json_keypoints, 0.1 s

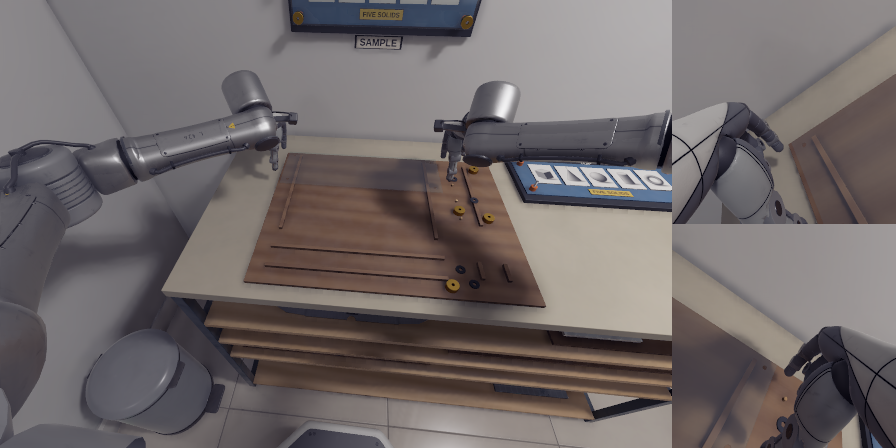R 780 -209 55, 0 0 -100, 100 -3 0, 53, tips 11 3 134, 16 99 136, 7 47 80, -11 43 71. L 777 230 53, 0 0 -100, -100 -5 0, 54, tips 11 -3 134, 16 -99 135, 7 -47 80, -11 -44 71. Base. Camera 135 8 515, 66 7 -75, 11 -99 0
{"right": {"points": [780.5, -208.6, 174.7, 743.7, -207.8, 54.8, 816.8, -210.1, 54.7], "thumb": [10.9, 3.3, 133.9], "index": [16.4, 98.6, 135.7], "middle": [6.6, 46.9, 80.1], "ring": [-10.7, 43.4, 71.5]}, "left": {"points": [777.0, 229.9, 173.4, 740.0, 228.3, 53.4, 813.9, 231.9, 53.4], "thumb": [10.8, -2.8, 133.6], "index": [16.5, -99.1, 135.4], "middle": [6.7, -47.0, 79.9], "ring": [-10.7, -43.7, 71.1]}, "base": [0.0, 0.0, 0.000]}

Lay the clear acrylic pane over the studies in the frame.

{"right": {"points": [779.6, -208.5, 172.4, 743.4, -207.8, 52.4, 816.4, -209.8, 52.5], "thumb": [11.0, 3.4, 133.8], "middle": [6.6, 47.0, 80.3], "ring": [-10.7, 43.1, 71.8]}, "left": {"points": [776.0, 230.5, 170.7, 738.6, 228.6, 50.7, 813.0, 232.7, 50.6], "thumb": [10.7, -2.4, 133.3], "index": [16.5, -99.3, 135.4], "middle": [6.7, -47.1, 80.4], "ring": [-10.7, -43.7, 71.5]}, "base": [0.0, -0.2, 0.000]}
